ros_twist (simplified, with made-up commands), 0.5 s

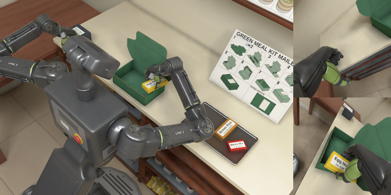R 422 33 967, -1 0 -100, 15 99 0, 49, tips 15 15 124, 21 79 126, 4 79 125, -12 79 121, -28 76 109. L 279 478 1000, 0 -1 -100, -100 -5 0, 70, tips 15 -4 125, 21 -89 125, 4 -89 125, -13 -89 122, -27 -88 110. Base. Camera -383 -637 2084, 49 43 -76, 70 -72 5

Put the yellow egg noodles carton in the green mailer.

right_twist: {linear: {x: 0.012, y: 0.219, z: -0.014}, angular: {x: 0.00, y: -0.02, z: 0.28}}
right_gripper: {position: 0.034}
right_thumb: {thumb_x: 0.000, thumb_y: 0.000, thumb_z: 0.000}
right_index: {index_x: 0.000, index_y: 0.000, index_z: 0.000}
right_middle: {middle_x: 0.000, middle_y: 0.000, middle_z: 0.000}
right_ring: {ring_x: 0.000, ring_y: 0.000, ring_z: 0.000}
right_little: {little_x: 0.000, little_y: 0.000, little_z: 0.000}
left_twist: {linear: {x: 0.000, y: 0.000, z: 0.000}, angular: {x: 0.00, y: 0.00, z: 0.00}}
left_gripper: {position: 0.070}
left_thumb: {thumb_x: 0.000, thumb_y: 0.000, thumb_z: 0.000}
left_index: {index_x: 0.000, index_y: 0.000, index_z: 0.000}
left_middle: {middle_x: 0.000, middle_y: 0.000, middle_z: 0.000}
left_ring: {ring_x: 0.000, ring_y: 0.000, ring_z: 0.000}
left_little: {little_x: 0.000, little_y: 0.000, little_z: 0.000}
cmd_vel: {linear: {x: 0.000, y: 0.000}, angular: {z: 0.000}}
